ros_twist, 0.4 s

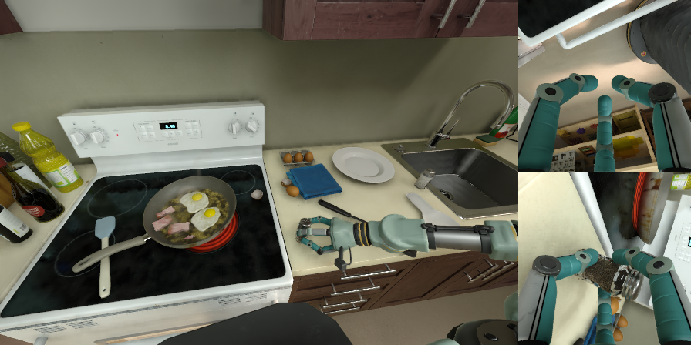R 406 -249 103, 51 70 -50, 66 5 75, 35, tips 0 -17 146, 15 11 147, -36 20 149. L 299 380 286, 0 0 -100, 0 -100 0, 20, tips 0 18 147, 15 -9 147, -15 -9 147. Base. Head -15 40. Camera 106 -23 649, 74 -20 -64, -27 -96 0

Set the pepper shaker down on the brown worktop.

right_twist: {linear: {x: 0.000, y: 0.000, z: 0.000}, angular: {x: 0.00, y: 0.00, z: 0.00}}
right_gripper: {position: 0.053}
right_thumb: {thumb_x: 0.000, thumb_y: 0.000, thumb_z: -0.001}
right_index: {index_x: -0.002, index_y: -0.001, index_z: -0.001}
right_middle: {middle_x: -0.062, middle_y: 0.036, middle_z: -0.003}
left_twist: {linear: {x: 0.000, y: 0.000, z: 0.000}, angular: {x: 0.00, y: 0.00, z: 0.00}}
left_gripper: {position: 0.019}
left_thumb: {thumb_x: 0.000, thumb_y: 0.000, thumb_z: 0.000}
left_index: {index_x: 0.000, index_y: 0.000, index_z: 0.000}
left_middle: {middle_x: 0.000, middle_y: 0.000, middle_z: 0.000}
cmd_vel: {linear: {x: 0.000, y: 0.000}, angular: {z: 0.000}}
head: {pan: 0.00, tilt: 0.00}
